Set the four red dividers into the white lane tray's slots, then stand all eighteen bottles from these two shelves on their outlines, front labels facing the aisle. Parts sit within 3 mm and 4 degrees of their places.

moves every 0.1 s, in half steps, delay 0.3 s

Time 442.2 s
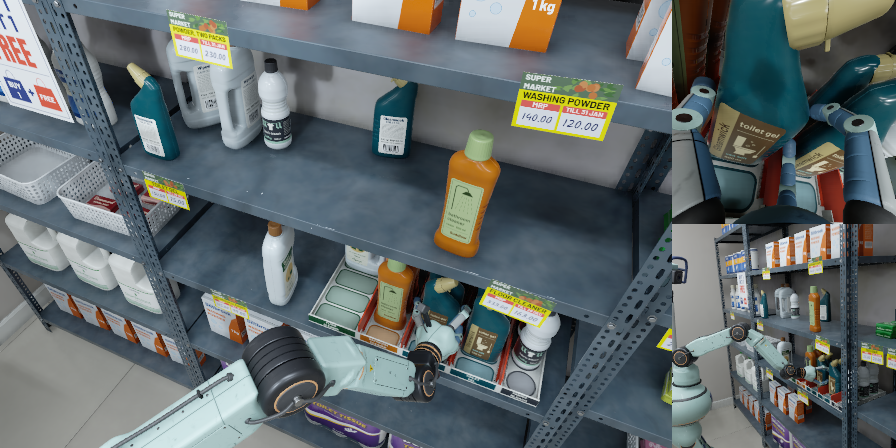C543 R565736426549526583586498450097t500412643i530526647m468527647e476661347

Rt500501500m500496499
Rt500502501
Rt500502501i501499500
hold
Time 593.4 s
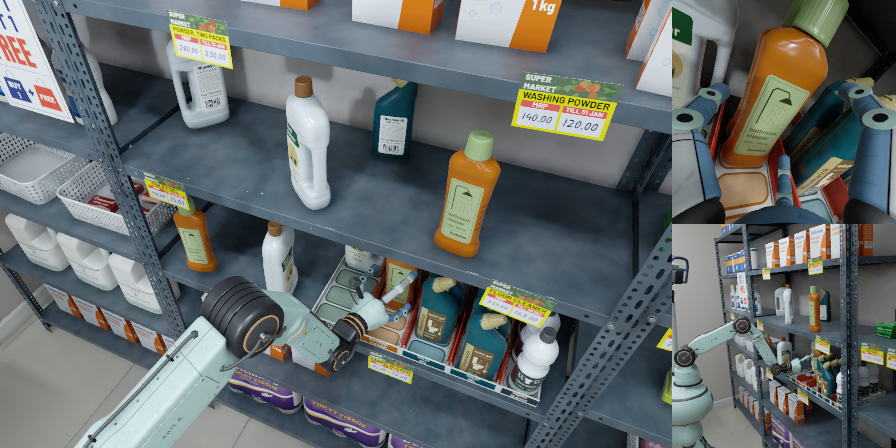C543 R534729446566500575575503434130t500427647i564536647m437536647e459656368

R511500513
R504500504
hold
hold
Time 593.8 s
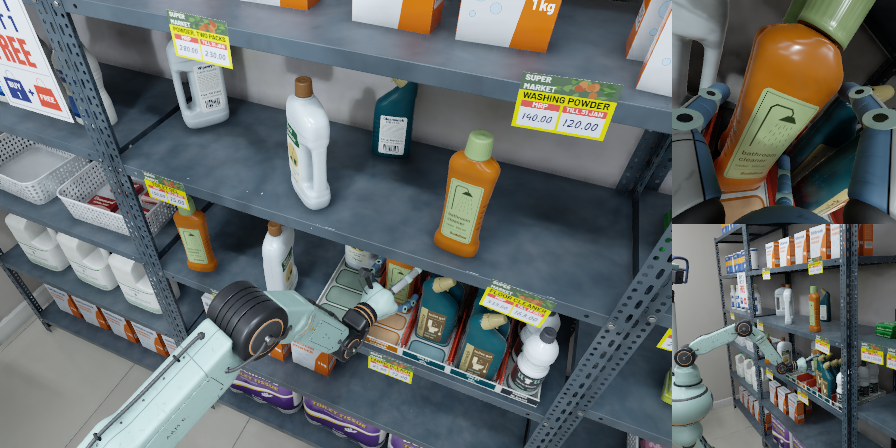C543 R540729452566500575575502434130t500427647i564536647m437536647e460661369

hold
Rt500508500i492496500m507496500
Rt500517502i485492502m514492502
Rt500517502i485492502m514492502
Rt500515500i487492500m513493500
Rt500511499i487491499m512492499
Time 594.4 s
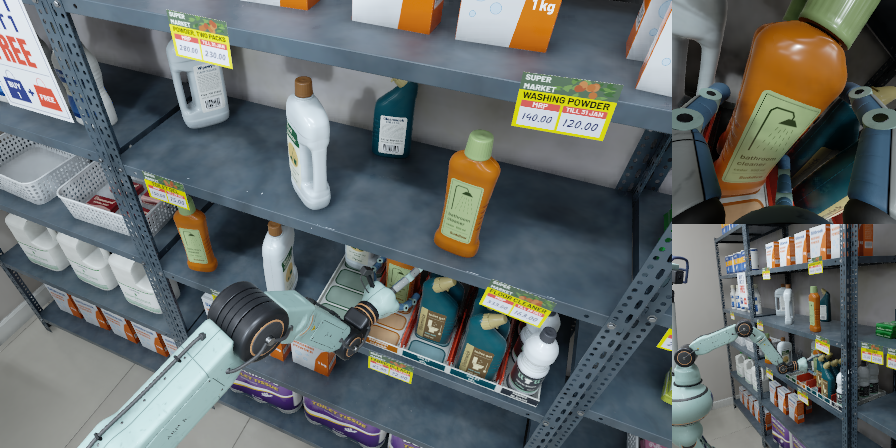C543 R541729453566500575575502434127t500429647i562536647m438536647e460661369

Rt500512499i486489499m512490499
Rt500516499i484485499m513487499
Rt500523497i484482498m514484498
Rt500527497i485480498m513483498
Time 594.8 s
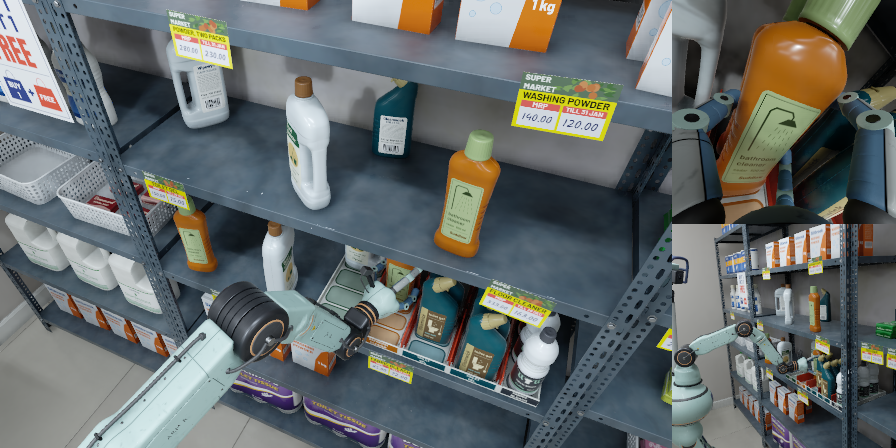C543 R541729453566500575575502434098t500442648i548530647m452530648e460661369

Rt500532496i486478497m513484498
hold
hold
R500494500
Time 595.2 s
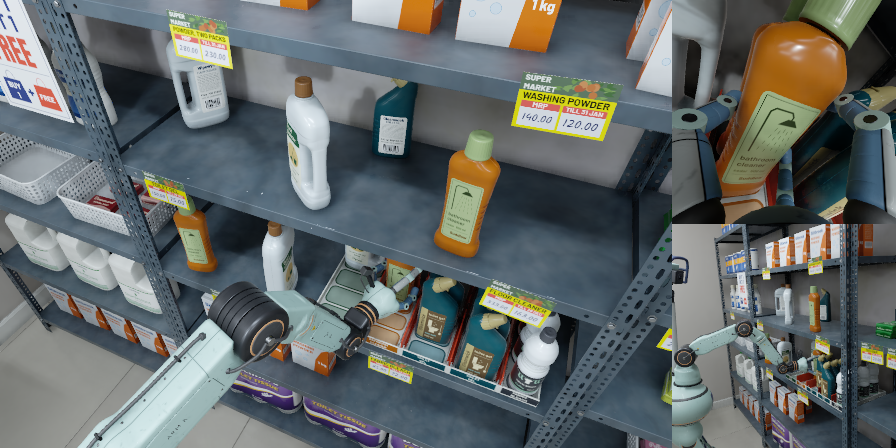C543 R541729453566500575575502434093t500443647i545529648m455529647e460661369

R500488500
R500488500
hold
hold
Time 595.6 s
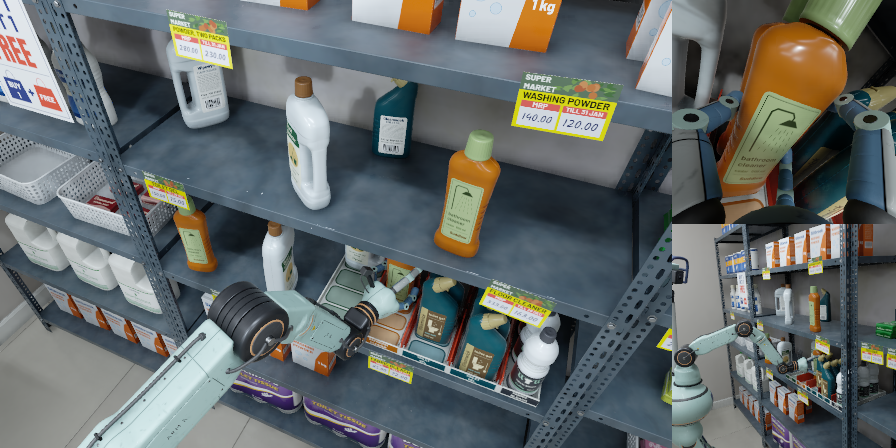C543 R540729453566500575575503434093t500444647i545529648m455529647e460661369

R500496500
hold
hold
R500496500
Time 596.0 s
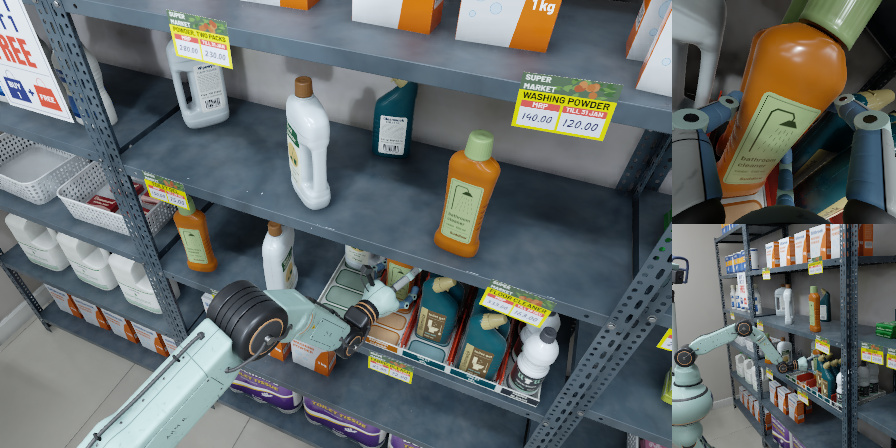C543 R541728453566500575575502434093t500444647i545529648m455529647e460660369

hold
hold
R498498498
hold
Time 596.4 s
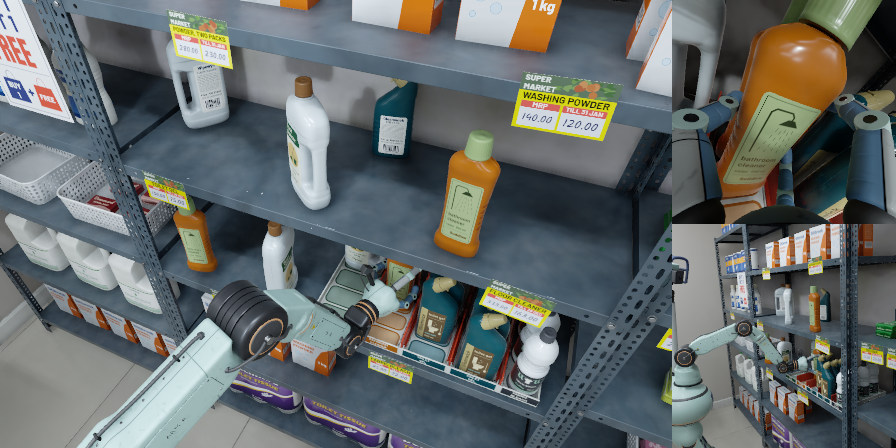C543 R541728453566500575575502434093t500444647i545529648m455529647e460660369

R498494496
R497492494502498500500
R493488489502498498500
R490484483502500498500
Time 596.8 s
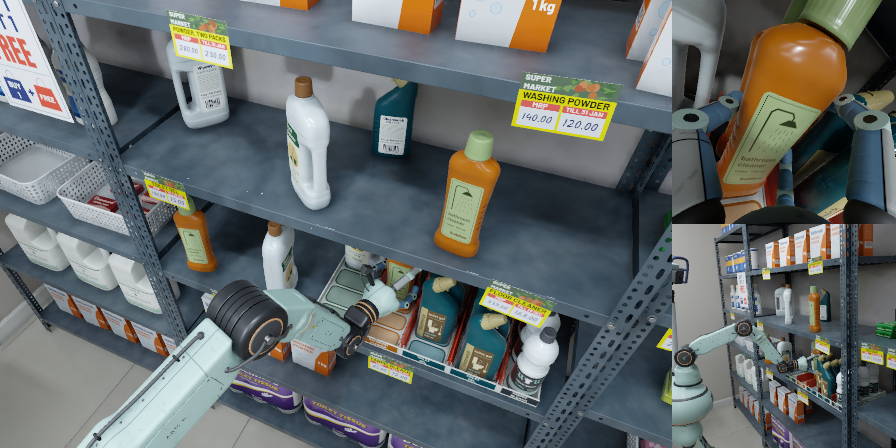C543 R541728453566500575575502434093t500444647i545529648m455529647e460660369

R485476468
R481470456502500498500
R476466447
R474466443
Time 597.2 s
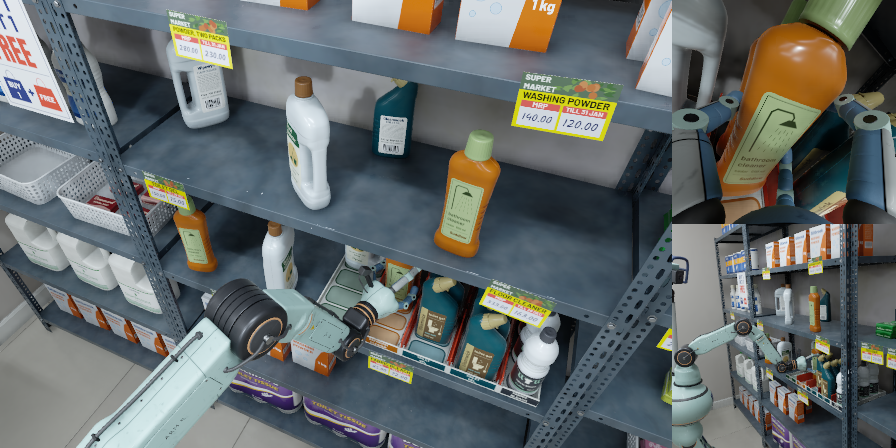C543 R539726450565499576576502435093t500444647i545529648m455529647e460657368

R475474439
R473484437500498500500
R471494434500494500500
R469500434500494500500
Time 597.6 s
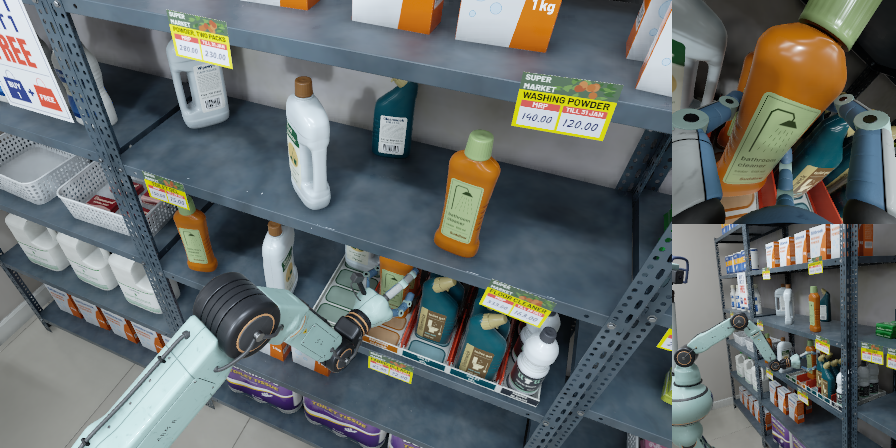C543 R534719439565498576576502435092t500444647i545529648m455529647e458647362

R466504440502494500500
R461504447502494500500
R456502463500494500500
R446504478500494500500
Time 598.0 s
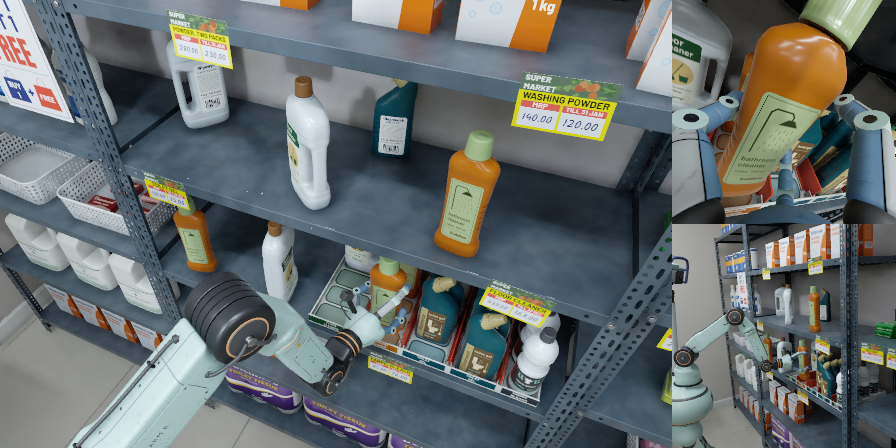C543 R527718425563498578578502437092t500444647i545529648m455529647e458641356

R434504493500496502500
R423504506500494500500
R415504519500494500500
R410506528500494500500
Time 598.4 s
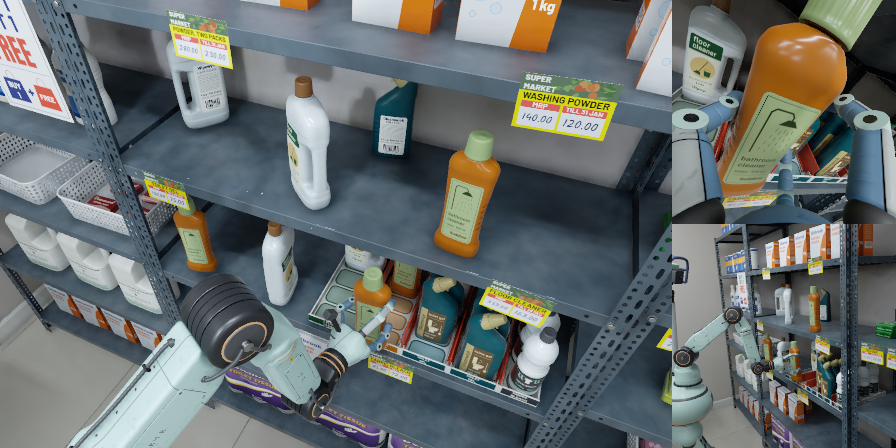C543 R517719417559498580580502441092t500444647i545529648m455529647e457638354

R408506534500494500500
R406506536500494500500
R405504538502494500500
R407504538502494500500
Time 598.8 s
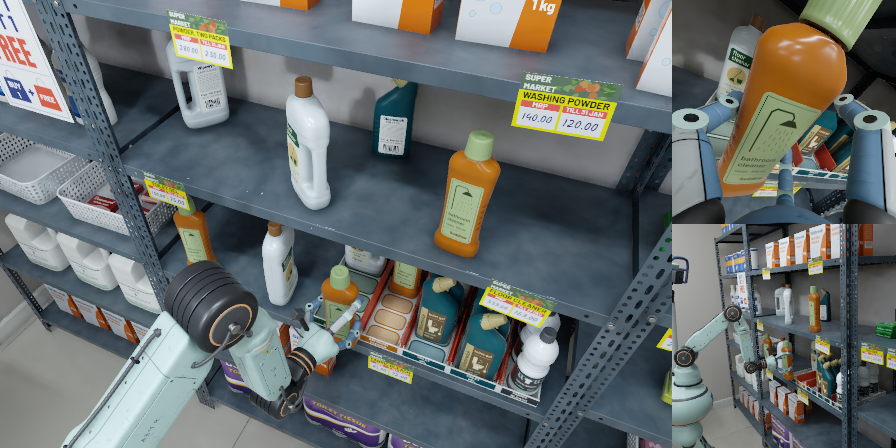C543 R499720421556498583583502444092t500444647i545529648m455529647e450636359

R405504538500494500500
R405506538500494500500
R405506540500494500500
R405504544500494500500
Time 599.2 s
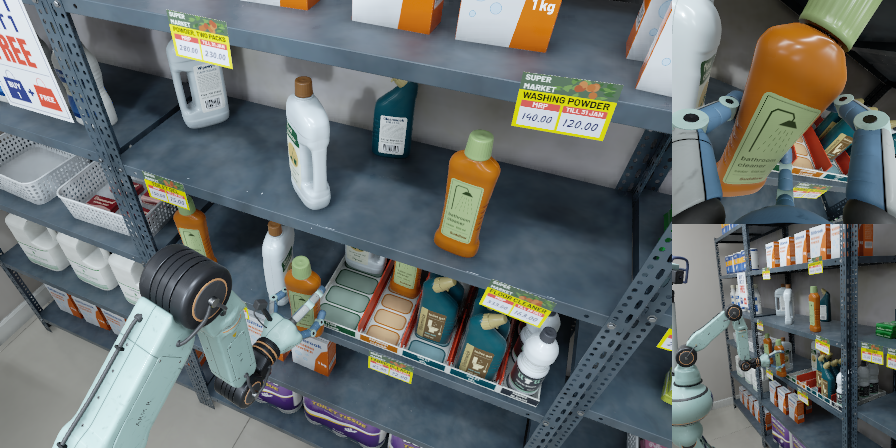C543 R478722429553498585585503447092t500444647i545529648m455529647e439637369

R408502546500494502500
R414504551500494502500
R427504556502494500500
R439502564502494500500
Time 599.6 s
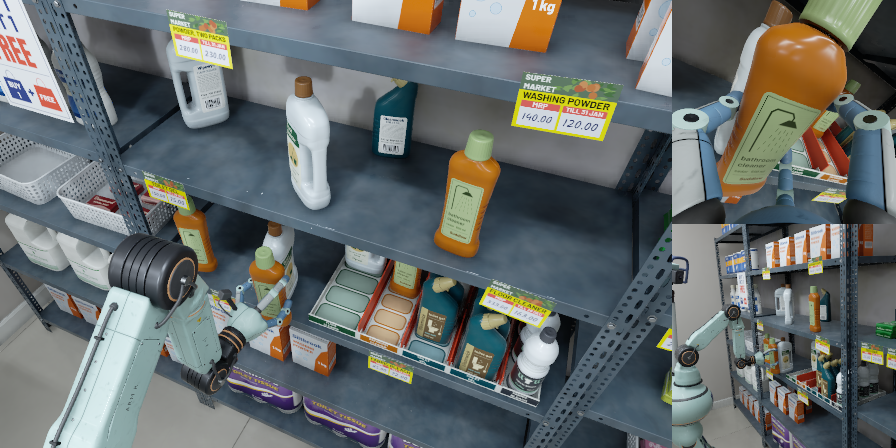C543 R457723438549498587587502451092t500444647i545529648m455529647e424639377

R447502577500494500500
R454502586500494500500
R460504586500492500500
R469504581
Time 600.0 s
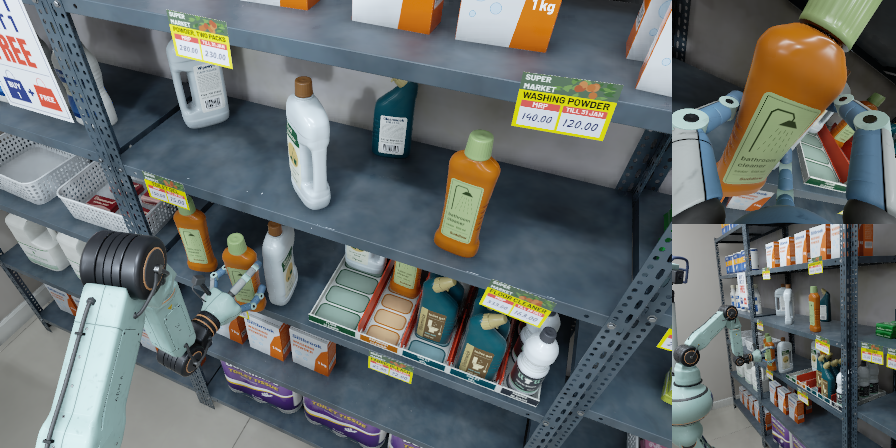C543 R440724451546497589589503454092t500444647i545529648m455529647e411641382

R479508560500496502500
R486514537500496502500
R494518515
R500518504
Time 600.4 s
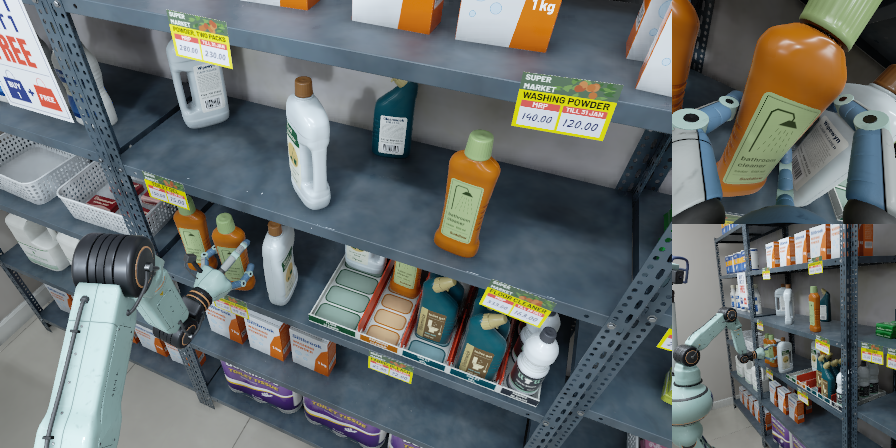C543 R431726470542497591591503458092t500444647i545529648m455529647e405646385

hold
R500502498
hold
hold
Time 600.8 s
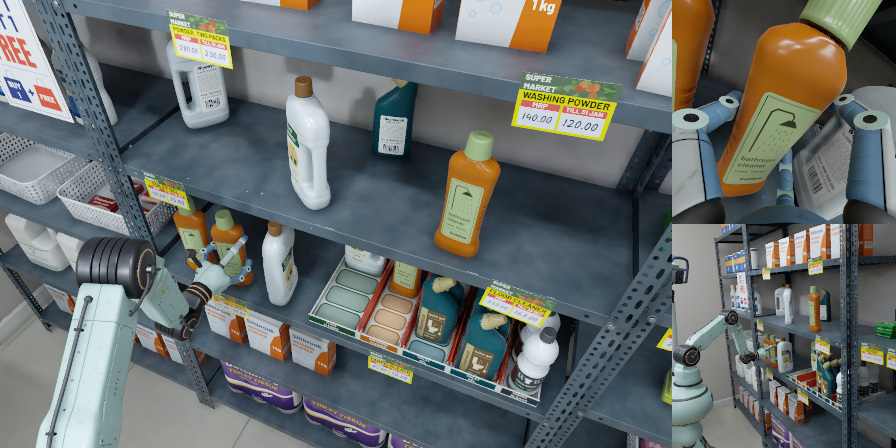C543 R429729475541497591591503459092t500444647i545529648m455529647e405650388

hold
hold
hold
R500502500
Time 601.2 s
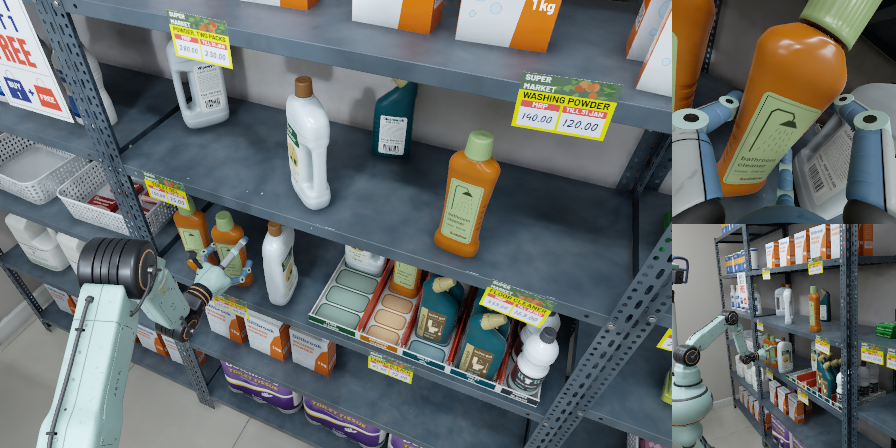C543 R429730475541497591591503459092t500444647i545529648m455529647e405650388

R500504500
hold
hold
hold
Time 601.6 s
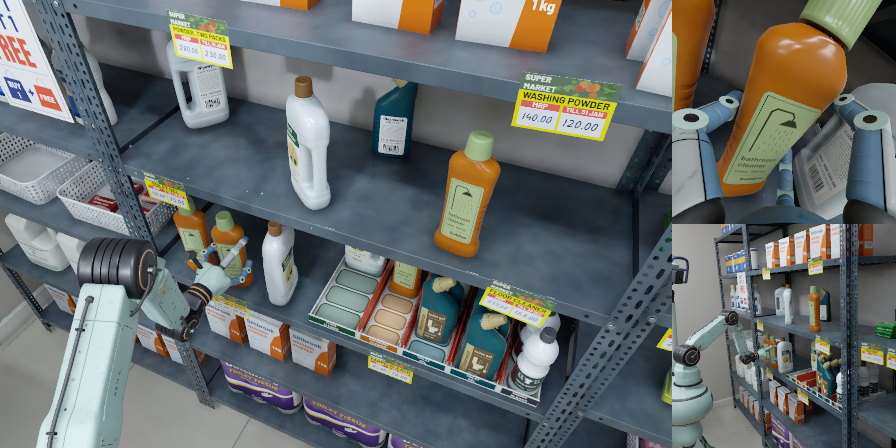C543 R430730475541497591591503459092t500444647i545529648m455529647e405651388

hold
hold
Rt500485499i511506500m489506500
Rt500481498i513507500m487507500
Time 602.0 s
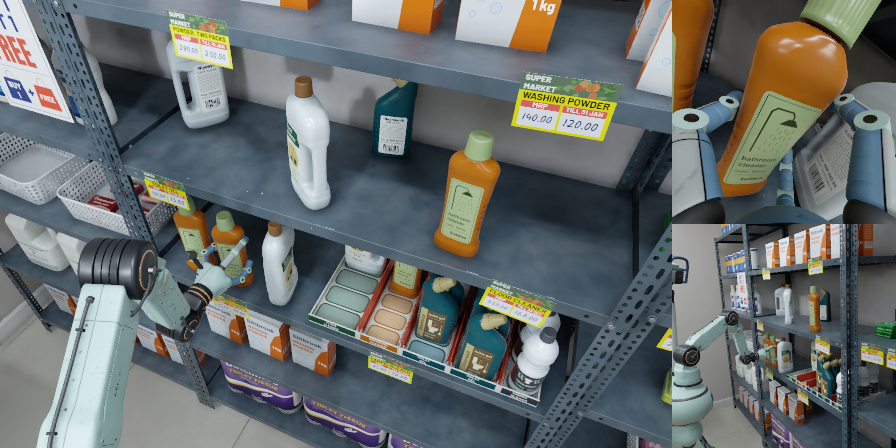C543 R430730475541497591591503459092t500444647i545529648m455530647e405651388

Rt500477496i516509498m484509498
R500502500t500484497i515509497m487507498
Rt500495500i510505499m492504500
Rt500504502i506502500m494501500
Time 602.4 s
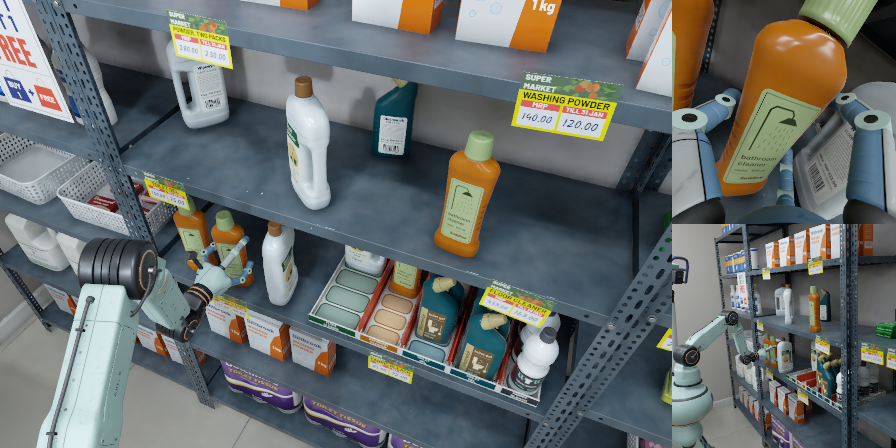C543 R430730475541498591591503459108t500435647i551532648m449533648e405651388

Rt500508502i504500500m495500500
hold
Rt500504501
hold
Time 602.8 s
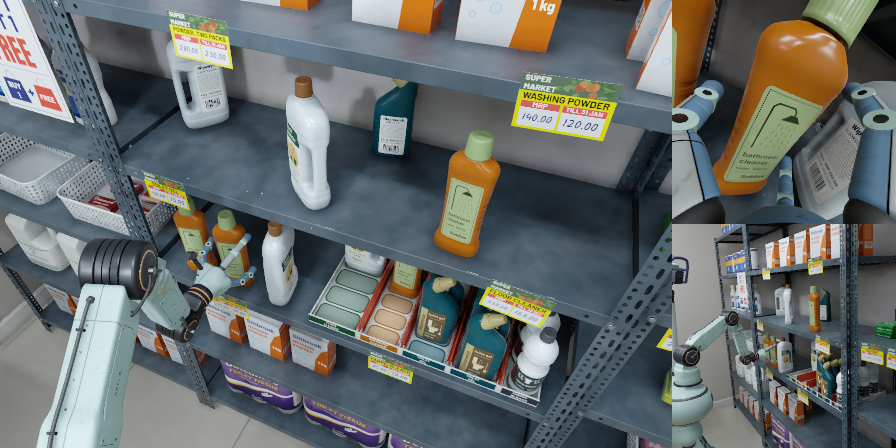C543 R430731475541498591591503459137t500422645i566540646m436540647e405651389

Rm499500500
hold
R498500496
R491500475
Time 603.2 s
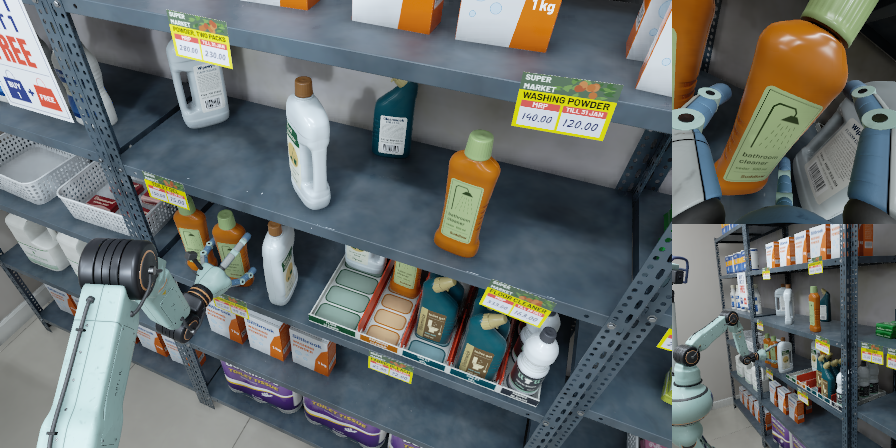C543 R430731475541498591591503459135t500429647i568539646m433539647e405651389

R483500454
R484498442
R495498437498502500500
R523498436498504500500
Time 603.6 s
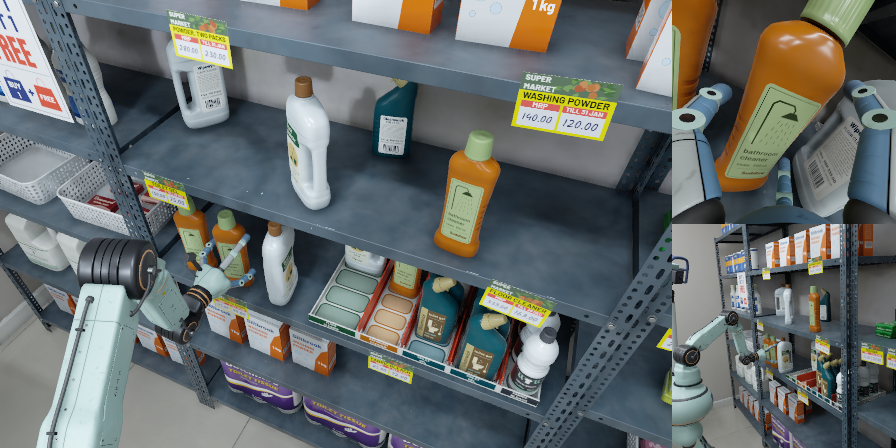C543 R429731473541498591591503459136t500429647i568539646m432539646e404650388

R553496439500506500500
R575498442500508500500
R587496443500508500500
R592494448500508500500
